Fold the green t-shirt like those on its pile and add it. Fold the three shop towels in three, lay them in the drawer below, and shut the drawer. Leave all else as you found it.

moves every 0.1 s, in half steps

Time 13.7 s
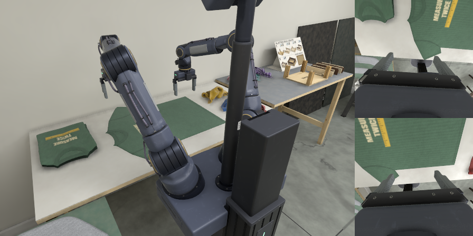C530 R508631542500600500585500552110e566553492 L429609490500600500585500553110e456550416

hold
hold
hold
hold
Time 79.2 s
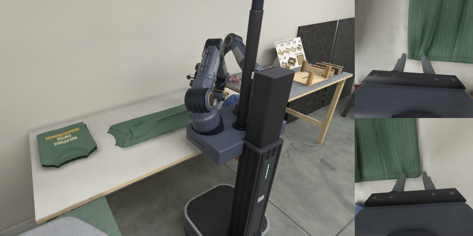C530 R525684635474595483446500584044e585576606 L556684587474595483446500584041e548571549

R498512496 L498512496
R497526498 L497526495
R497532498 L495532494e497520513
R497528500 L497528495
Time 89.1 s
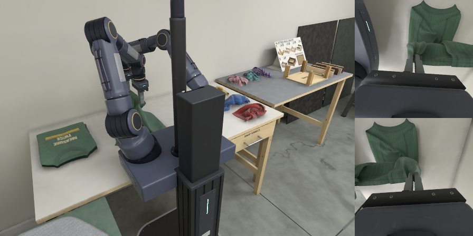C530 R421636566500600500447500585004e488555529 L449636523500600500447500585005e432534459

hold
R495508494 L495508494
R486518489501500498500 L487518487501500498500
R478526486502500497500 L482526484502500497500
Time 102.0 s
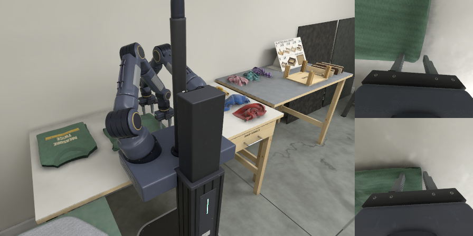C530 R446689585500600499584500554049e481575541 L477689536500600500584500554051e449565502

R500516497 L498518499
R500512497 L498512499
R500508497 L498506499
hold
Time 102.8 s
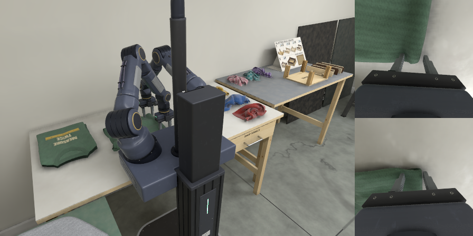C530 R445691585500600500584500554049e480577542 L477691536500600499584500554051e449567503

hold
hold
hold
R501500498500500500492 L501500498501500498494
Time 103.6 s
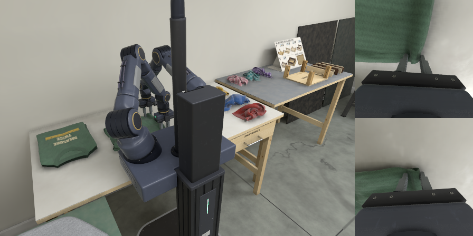C530 R445691585500600500584500554027e480577542 L476691536500600500584500554027e449567503

R495500494 L495500494
R495500496503500500495 L495500494500500500494
R495500496 L494500495
R495500494500500500493 L494500495500500500494
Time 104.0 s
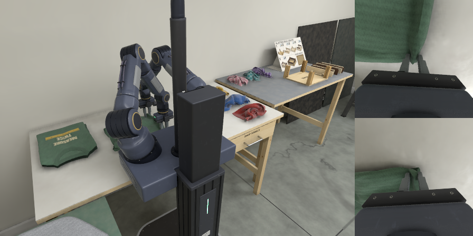C530 R444691584500600500584500554016e479577541 L476691535500600500584500554016e449567503

R494500495 L494500495
R494500495500500500494 L494500495500500500494
R494500495 L494502495
R495500494500500500497 L495502494500500500496
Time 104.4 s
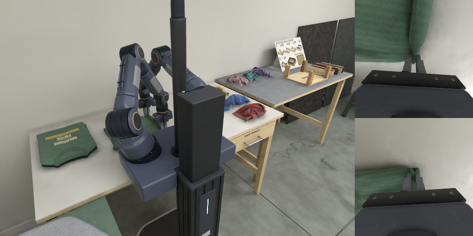C530 R443691583500600500584500554008e479577540 L475691535500600500584500554008e448566502

R495500494 L495502494
R494500495 L495502494
R494500495 L494502495
R494500495 L494502495
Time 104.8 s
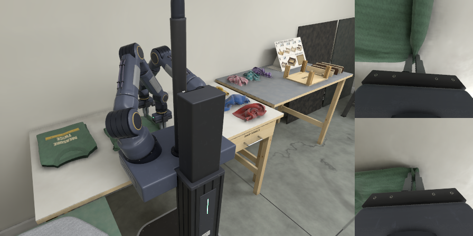C530 R442691583500600500584500554008e478577540 L474691534500600501584500554008e447566502

R494500495 L493502492
R494500495
L497502495
hold
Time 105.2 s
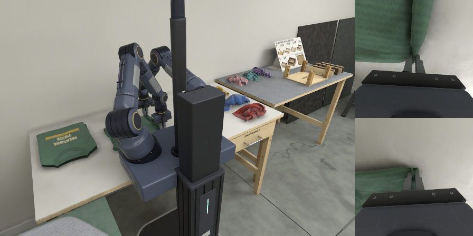C530 R441691582500600500584500554008e478577540 L473691534500600501584499554008e447565502

hold
hold
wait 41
R495490496 L497492495499500502500
R494478495500500503500 L493482492498500503500
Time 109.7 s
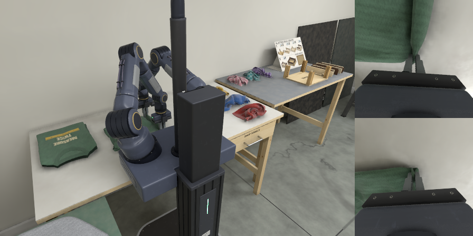C530 R441691582500600500584500554007e478577539 L473690533500600500584500554008e447565501

R492470494499500504500 L493472492
R492466494 L493468492499500502500
R491464493499500502500 L489466491498500503500
R491462493498500503500 L489462491498500503500
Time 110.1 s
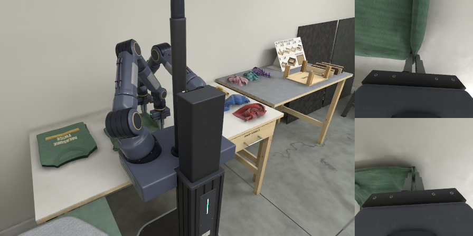C530 R439684581498600499584502554007e479572538 L471684532498600499584502554008e445560498

R489460491 L489458491498500503500
R487456490498500503500 L489456489498500503500
R485452491498500503500 L485454486498500503500e480474477
R485450491499500504500 L484452488498500506500e478474476
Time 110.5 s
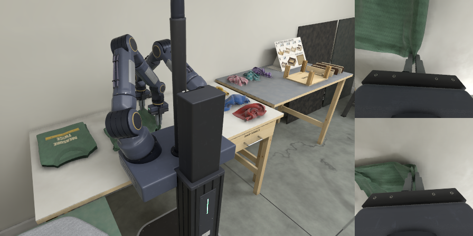C530 R437676580496600497584505554007e482568536 L468676530496600498584504554008e442554493

R481448488498500506500 L481448488498500506500e482474471
R481444485495500506500 L481444485495500506500
R480442484495500506500 L480442484495500506500
R475440483497500508500 L477440484495500509500
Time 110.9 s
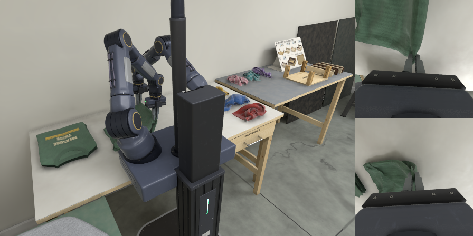C530 R432663577491599494584510554007e485562534 L464663528492600495584510554007e438548485

R474438482495500509500 L474438482495500509500
R472436481494500508500 L472436481494500508500
R470434479494500508500 L470434479494500508500
R469434478495500509500 L469434478495500509500
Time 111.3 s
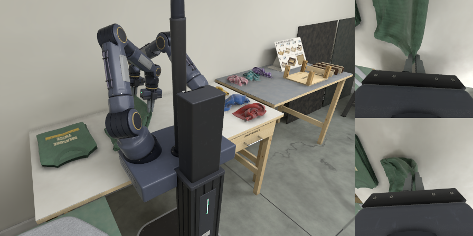C530 R427651573486599491583516553007e488557531 L458651524486599491583516553007e436542476

R469432478495500509500 L469434478495500509500
R469432478495500509500 L469432478493500509500
R469434481495500509500 L470434479493500509500
R470434479494500508500e497492488 L470436479495500509500
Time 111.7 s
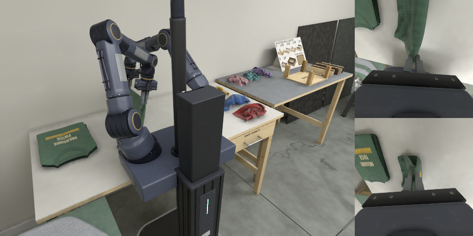C530 R419634569479597487581525552007e490554529 L451634519479597487582525552007e433537466

R473438479494500508500 L472440481495500509500
R472438481495500509500 L472438481494500511500
R474442482495500509500 L474440482493500509500
R475444483495500509500 L475444483494500508500
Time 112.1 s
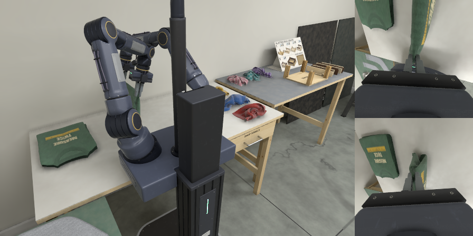C530 R413621564473595483580532551007e490552527 L444621515473595483580532551007e432534459

R475446483495500509500 L476446482495500509500
R478446483494500508500 L478446483495500509500
R480448484494500508500 L478450483495500509500
R478454486497500508500 L478454486494500508500
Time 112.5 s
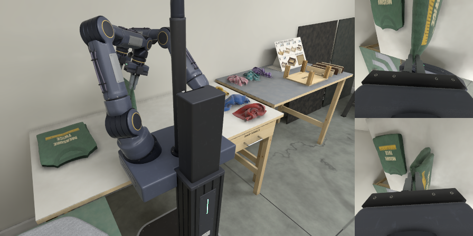C530 R408610561468592479578539550007e490552526 L439610512468592480578538550007e431533454

R480456487497500508500 L480456487494500508500
R483458486495500506500 L483458486497500508500
R484462488495500506500 L484462488497500508500
R484464488498500506500 L485464486495500506500
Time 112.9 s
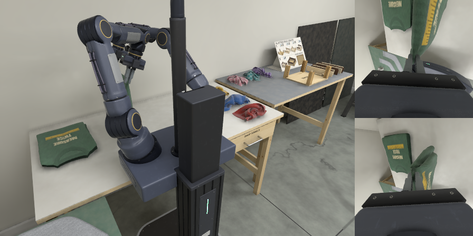C530 R403601558463590476576544548007e488553526 L435601509463590477576544548007e430532451

R486468489498500506500 L487468487496500505500
R489472489 L489472489498500506500
R495482494498500503500 L494484495
L500494497499500502500
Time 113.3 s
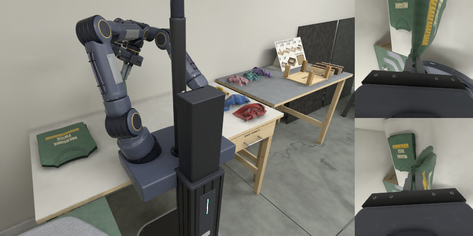C530 R401595556461588475574547548007e487554526 L432595507460588475574547548007e430532449

hold
hold
hold
hold
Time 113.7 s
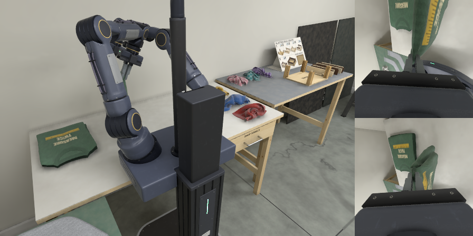C530 R401595557460588475574547548007e487554526 L432595507460588475574547547007e430532449

hold
L504500498
hold
L503498500
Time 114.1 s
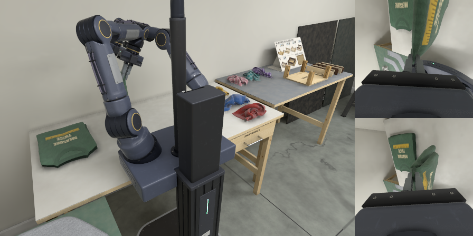C530 R401595557460588475574547548007e487554526 L432595507460588475574547547007e430532449

hold
hold
hold
hold
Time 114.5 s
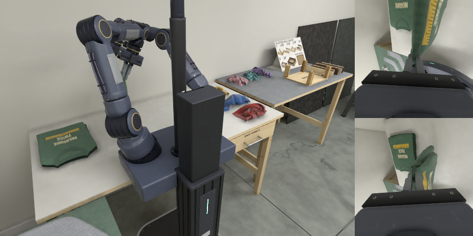C530 R401595557460588475574547548007e487554526 L432595508460588475574547547007e430532449

hold
hold
hold
hold
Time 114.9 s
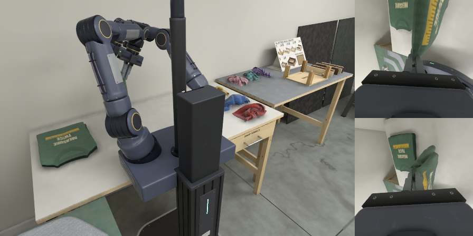C530 R401595557460588475574547548007e487554526 L432595508460588475574547547007e430532449

hold
hold
hold
hold
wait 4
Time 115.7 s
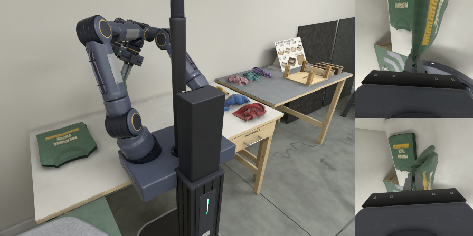C530 R401595557460588475574547548007e487554526 L432595508460588475574547547007e430532449

B501502502
B502503503
B503504503
B503504503
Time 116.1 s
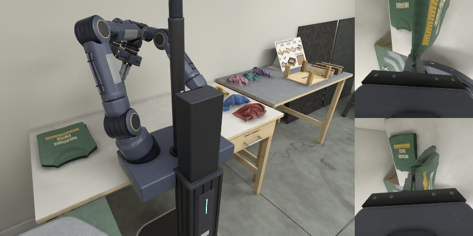C530 R398595556461588474574547548007e486554526 L430595507460588474574547548007e429532449

B503505504
B503506505
R502498497 B504507506
B505508506
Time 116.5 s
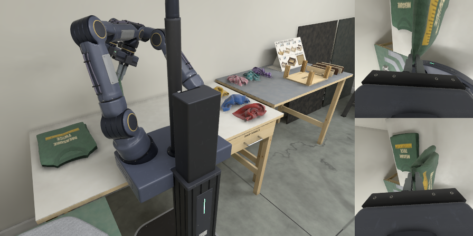C530 R394595554461588474573547549007e482554526 L426595506461588474573547549007e426532448

B505508507
B505508507
B505508507
L502498497 B506509507
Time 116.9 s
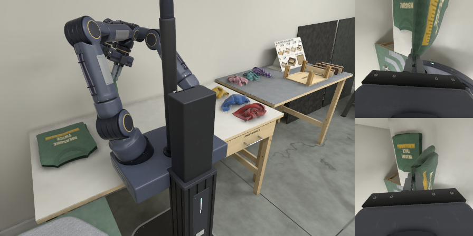C530 R387595552462588473572547551007e476554525 L421595504461588473572547551007e421532446

B506509508
B505509508
B505509508
B506509507
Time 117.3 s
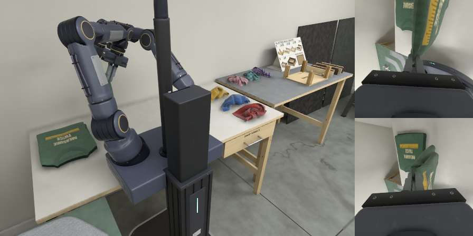C530 R380595549462588472571547553007e469554525 L415595502462588472571547552007e417532444

B506509507
B505508507
B504507506
B504507506
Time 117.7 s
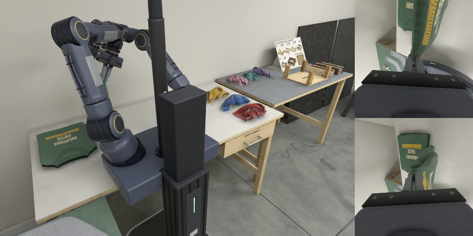C530 R374595547463588471570547554007e463554524 L409595501463588471570547554007e412532443

B504507505
B504506505
B503505504
B503504504
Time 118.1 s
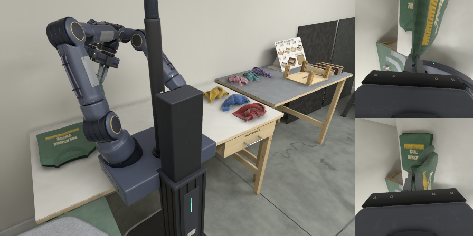C530 R369595545463588471569547555007e459554524 L406595499463588471569547555007e409532441

B502503503
B501503502
hold
B501501501
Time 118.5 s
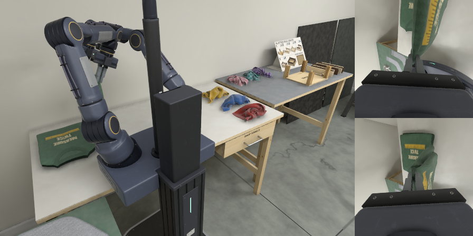C530 R368595544463588470569547555007e457554523 L404595499463588471569547555007e408532441

hold
hold
hold
hold
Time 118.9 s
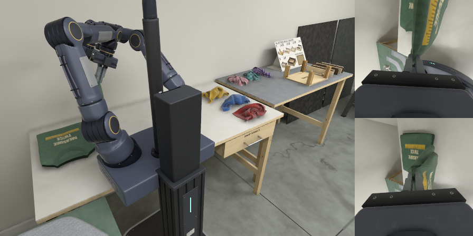C530 R368595544463588470569547555007e457554523 L404595499463588470569547555007e408532441

hold
hold
hold
hold
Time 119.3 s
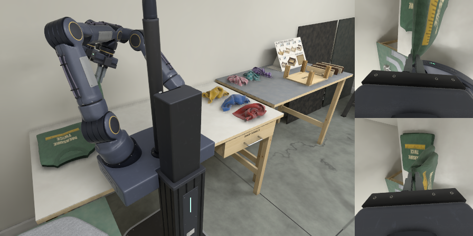C530 R368595544463588470569547555007e457554523 L404595499463588471569547555007e408532441

hold
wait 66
Re503504512
hold
R503498500500502500500e507504513 L498498496500502500500
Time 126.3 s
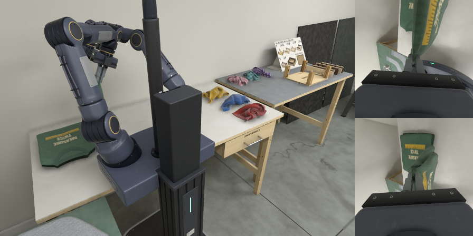C530 R368595545463588471569547555007e458554525 L404595499463588471569547555007e408532441

R504496495500506500500 L491498488500506500500
R505496494500512500500 L485496481500510500500
R505494494502514501500 L483494476500514500500
R505494494502514501500 L480494477500516500500
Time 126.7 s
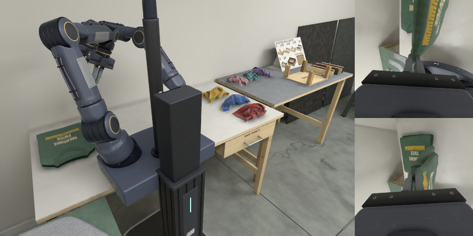C530 R368595544461588474573547549007e461551524 L401595495461588474574547549007e407532436

R506496492500516500500 L476496476500516503500
R506496492500518500500 L474496475500516503500
R507494491500520500500 L474494472500518500500
R507494488500520500500 L472494471500520500500
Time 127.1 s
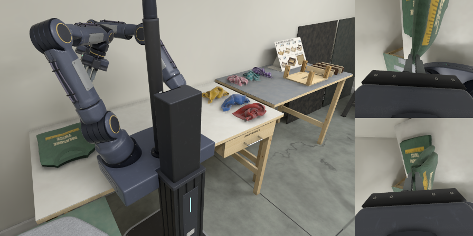C530 R369594542458588480580547538007e464547521 L395594489458588480579547539007e405531427

R507494488500520500500 L469496471500522500500
R510494487500522500500 L468496470500522500500
R512494484500524500500 L466494469499522502500
R512494481502524501500 L465494467499524502500
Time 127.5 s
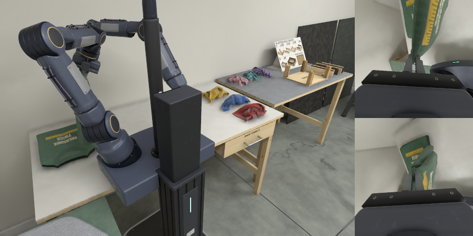C530 R371593539455588487585547524007e469542517 L387593483455588487585547524007e403532415

R513494480502524501500 L463494469500526500500
R514494478500526500500 L462494468500526500500
R514496475500528500500 L462496468500526500500
R515496474500528500500 L459496468500528500500
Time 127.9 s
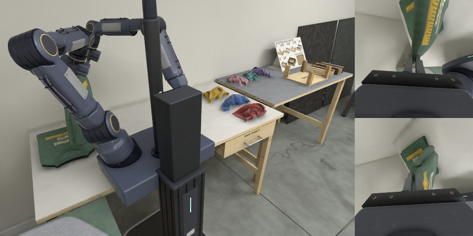C530 R373593534453588497588547507007e474538510 L378593476454589496588546507007e404535402

R516496470500526500500 L461496469499528502500
R517496468500528500500 L461496469500528503500
R519496466500528500500 L462496468502528501500
R518498464500528500500 L462496468500528500500
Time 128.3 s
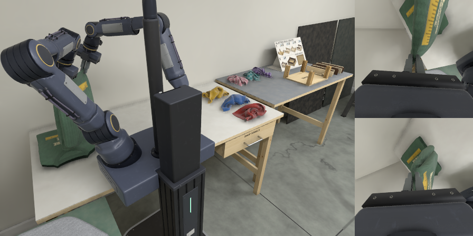C530 R377592527453588506588547489007e479534502 L369592469454588507588547488007e406540389

R518498461500528500500 L462498470499528502500
R519500456500528500500 L464498472499528502500
R520500455500530500500 L465498470500528500500
R520500452500528500500 L467500471500528500500
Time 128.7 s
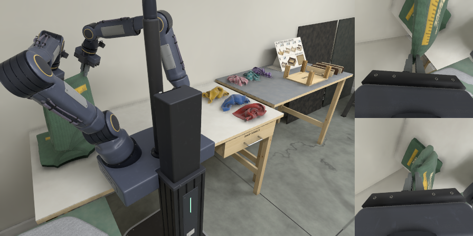C530 R380593518456588516583547470007e482532494 L360593463456589516583547470007e408545379

R520500452500526500500 L470500474499526502500
R520500452500528500500 L468498475499528502500e497526468
R518500451500528500500 L471498475502526501500e495528468
R517502450500526500500 L473502476502526501500
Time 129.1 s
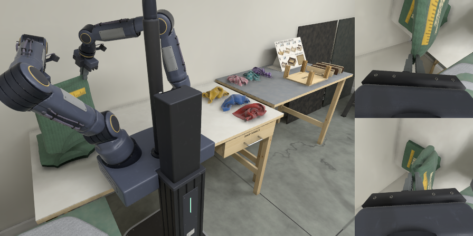C530 R384593507460588524575547454007e485531484 L353593457460588525575547454007e408550372

R517502450500524500500 L476502479499524502500
R515502451500524500500 L478500480499524502500
R516502454500524500500 L479500481499524502500
R514502453500522500500 L482502481500522500500
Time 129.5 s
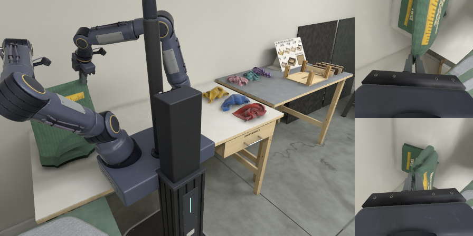C530 R387594496465588531566547441007e485532476 L348594452465588531566547441007e407554368

R513502454500520500500 L484502482500520500500
R512504456500520500500 L484500485499520502500
R510502457500520500500 L485500486499518502500
R511502460501518498500 L487502487500518500500
